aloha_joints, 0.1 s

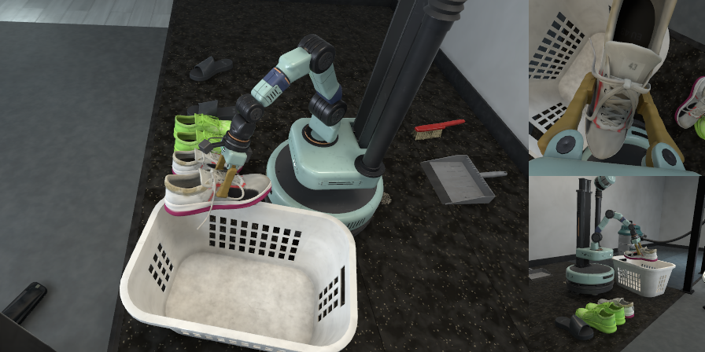R joints -30 19 105 6 31 16, 378 199 387, 33 25 -91, 20 -96 -19, 61. Torso joints 122. Camera 375 775 1078, -13 -65 -75, -99 10 9
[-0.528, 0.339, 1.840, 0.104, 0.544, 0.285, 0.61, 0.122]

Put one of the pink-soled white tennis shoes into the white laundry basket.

[-0.666, 0.414, 1.752, 0.026, 0.561, 0.457, 0.52, 0.122]
